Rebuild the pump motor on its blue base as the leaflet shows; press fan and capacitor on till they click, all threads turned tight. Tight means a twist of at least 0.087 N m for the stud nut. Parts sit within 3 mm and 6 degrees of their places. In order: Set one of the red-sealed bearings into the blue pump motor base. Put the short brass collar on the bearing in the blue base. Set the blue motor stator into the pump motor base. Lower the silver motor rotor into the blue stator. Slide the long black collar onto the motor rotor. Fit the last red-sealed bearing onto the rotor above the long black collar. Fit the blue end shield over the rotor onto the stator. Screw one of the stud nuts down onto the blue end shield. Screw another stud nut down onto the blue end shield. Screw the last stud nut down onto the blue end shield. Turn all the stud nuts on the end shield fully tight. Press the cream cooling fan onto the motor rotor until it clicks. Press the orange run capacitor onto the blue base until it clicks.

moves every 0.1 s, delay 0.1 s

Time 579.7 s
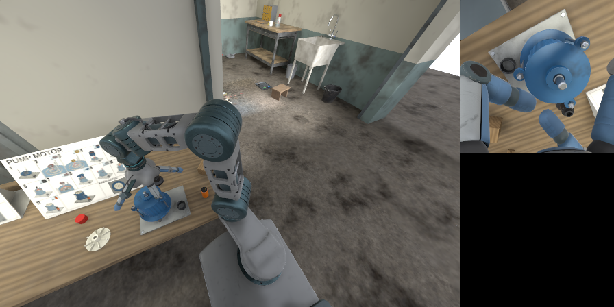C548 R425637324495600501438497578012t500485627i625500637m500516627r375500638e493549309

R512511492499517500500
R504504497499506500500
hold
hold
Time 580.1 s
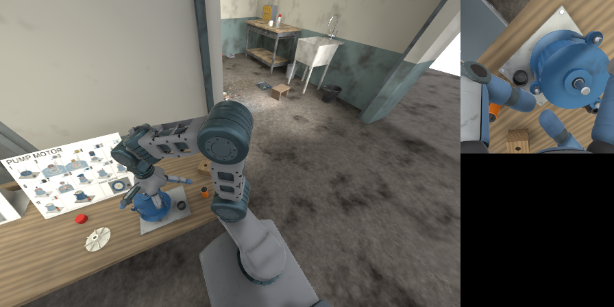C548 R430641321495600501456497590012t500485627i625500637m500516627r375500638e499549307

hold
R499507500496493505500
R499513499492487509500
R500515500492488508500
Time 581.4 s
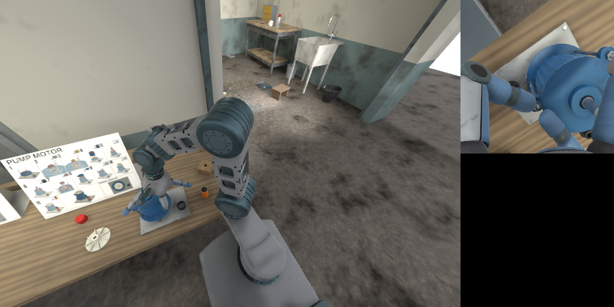C548 R429650320485598489442500581012t500485627i625500637m500516627r375500638e498549311

R501501500500515500500
R501501500500517500500
R500500500500510500500
R500500501500503500500
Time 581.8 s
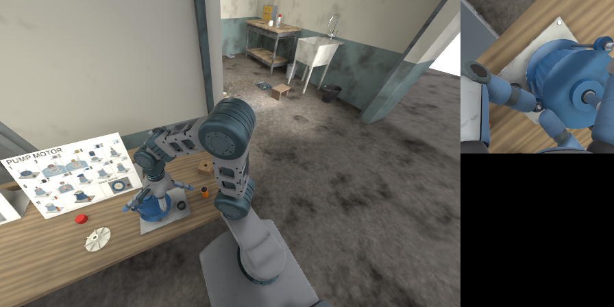C548 R429650321483598491455500589012t500485627i625500637m500516627r375500638e499549310

hold
hold
Rt500505500m500495500
hold
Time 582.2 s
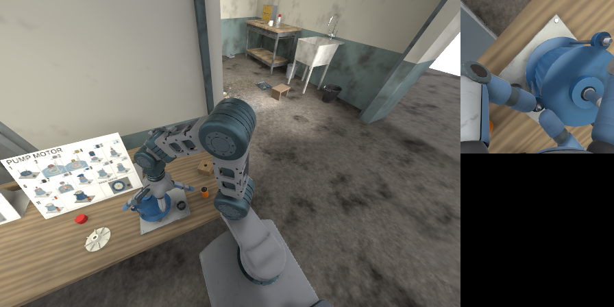C548 R429650321483598492458500591012t500485627i625500637m500516627r375500638e499549310

Rt500505500m500495500
Rt500505500m500495500
Rt500503500m500499500
Rt500503496i497500503m500495495r503500503
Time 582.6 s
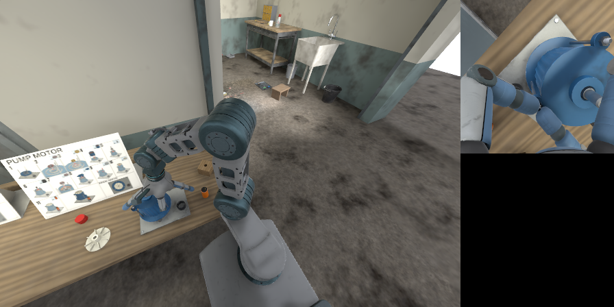C548 R429650321483598492457500590002t500490629i625500637m500512628r375500638e499549310

Rt500506492i493500506m500489488r507500506
R500501500t500509489m500485484
Rt500509490i493500506m500486485r507500506
Ri493500505r507500505
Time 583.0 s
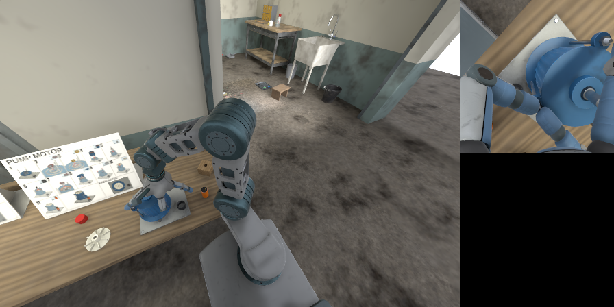C548 R429650321483598492457500590002t500490628i619500643m500511627r381500643e499549310

Ri493500505r507500505
Ri493500505r507500505
Ri493500505r507500505
Ri493500505r507500505
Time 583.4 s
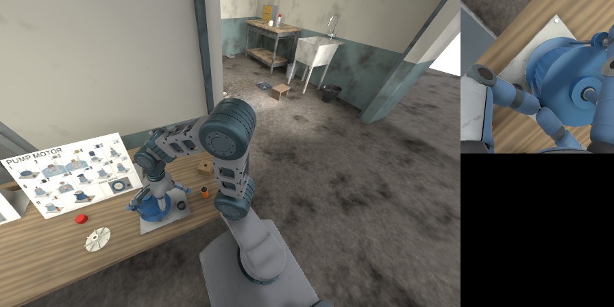C548 R429650321483598492457500590002t500490628i614500646m500511627r389500649e499549310

Rt500509492i510500491r493500495
Ri512500490r493500495
Ri512500490r494500496
Ri508500492r495500496
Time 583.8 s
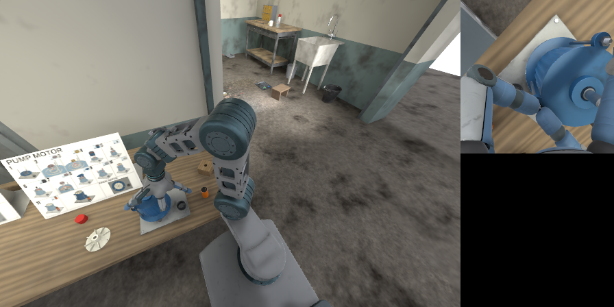C548 R429650321483598492457500590002t500490628i623500639m500511627r387500647e500549310

Ri503500497r495500496
Ri499500500r495500496
Rr495500496
hold
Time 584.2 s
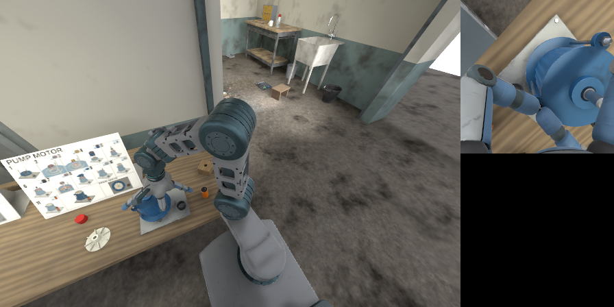C548 R429650321483598492457500590002t500490628i626500636m500511627r381500643e499549310

hold
hold
R500500500500505500500
R500500500500510500500
R500500500500512500500
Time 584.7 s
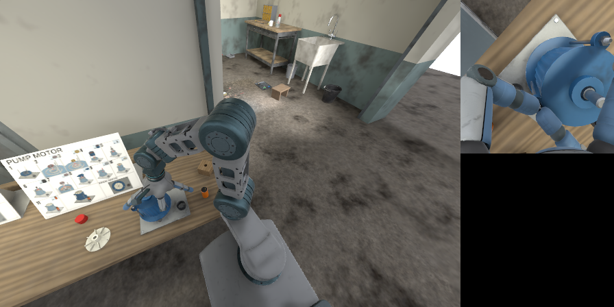C548 R429650321483598492459500591002t500490628i623500638m500511628r379500641e499549310

R500500500500512500500
R500500500500512500500
R500500500500512500500e503500500
R500500500500512500500
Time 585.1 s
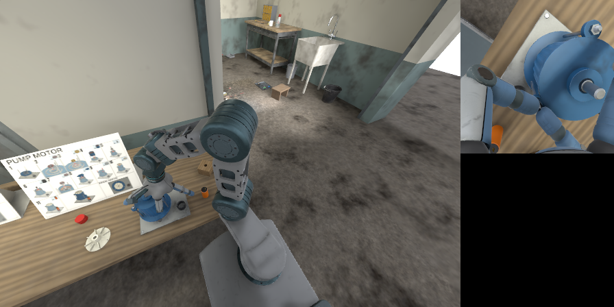C548 R429650321482598495475500597003t500490628i623500638m500512628r379500641e500548308

R500500500500512500500
R500500500500512500500
R500500500500512500500
R500500500500512500500
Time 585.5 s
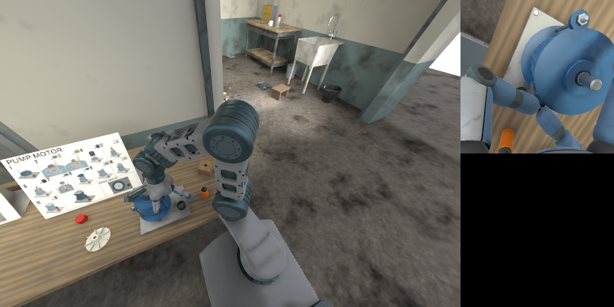C548 R429650321481598498492500600003t500490628i623500638m500512628r379500641e501548308

R500500500500512500500
R500500500500511500500
R500500500500511500500
hold
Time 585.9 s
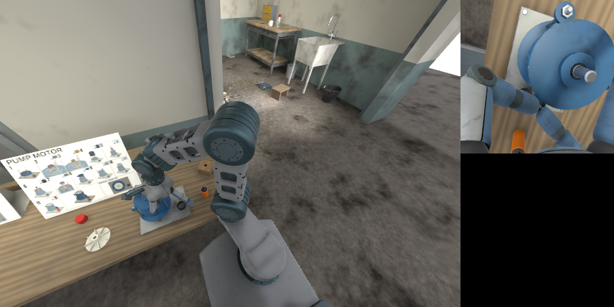C548 R429650321481598501509500600003t500490628i623500638m500512628r379500641e501548306

hold
hold
Rt500505496i500500501m500492493r498500498
Rt500501500i501500500m500501500r501500500
Rt500498500i499500501m500502500r501500500
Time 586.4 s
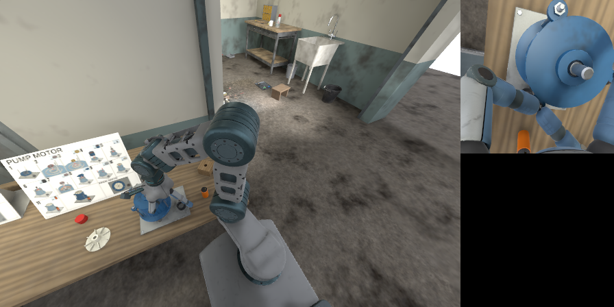C548 R429650321481598503515500599003t500490628i624500638m500512628r379500641e501548306

Rt500495500i501500498m500505500r501500501
Ri502500498
Rt500496500i500500499m500502500r499500499
Ri499500501r498500498
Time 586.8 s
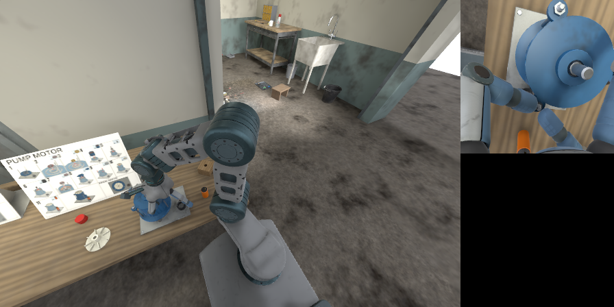C548 R429650321481598503515500599010t500486628i624500637m500515628r379500641e501548306

Ri499500501
Ri500500501r497500498
hold
hold
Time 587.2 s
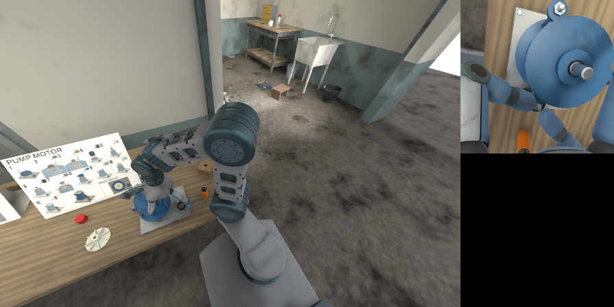C548 R429650321481598503515500599013t500484628i624500638m500516628r377500639e501548306

hold
R500500500501499500500
R500500500502488500500
R500499500503476500500
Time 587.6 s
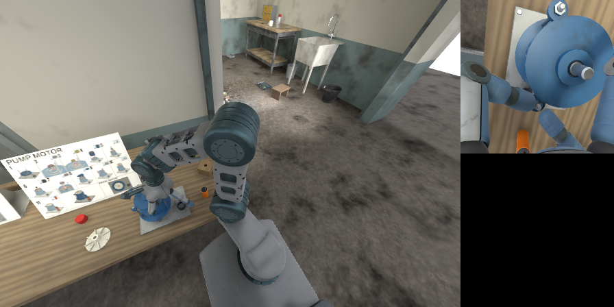C548 R429650321481598503513499599013t500484628i624500638m500516628r376500638e501548306

R500499500502470499500
R500500500501469499500
R500500500498469500500m500500499
R500500500497471500500
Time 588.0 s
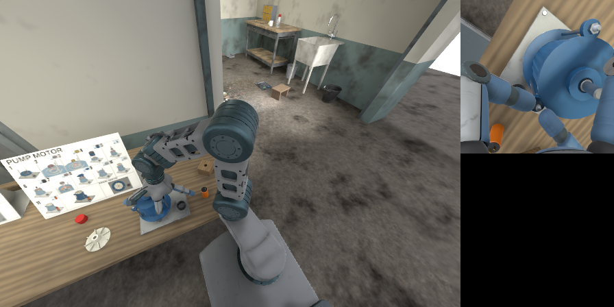C548 R429650321482598497470497595013t500484628i624500638m500516628r376500638e501548308

R500500501497482500500
hold
R500500500500499500500
hold
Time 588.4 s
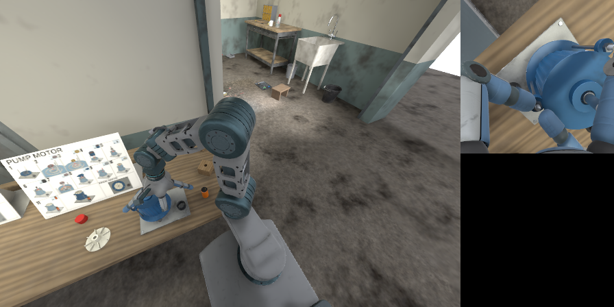C548 R429650321483598490450500587012t500484628i624500638m500516627r376500638e499549311

hold
R500500499
hold
R499499499
hold
